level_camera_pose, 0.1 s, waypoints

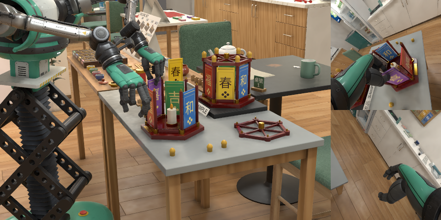R -100 412 1242, 1 100 -1, 77 -2 -64, 50, tips 15 14 124, 24 79 125, 6 80 125, -10 40 66, -22 39 59. L -57 458 1712, 6 100 -4, -81 7 59, 0, tips 15 -40 124, 16 -55 125, 7 -45 64, -10 -42 57, -22 -42 51. Base. Camera 1398, -1 32 95, 100 3 0
R475603561501600499577498436050t500500500i500500500m500500500r500500500l500500500 L486615678506600496419507559000t500500500i500500500m500500500r500500500l500500500 B500500500

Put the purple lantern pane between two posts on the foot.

R475603561501600499577499436051t500499500m500501500 L486617678506600496420507559000t501493498i501505498m500501500r501501501l501501501 B500499500
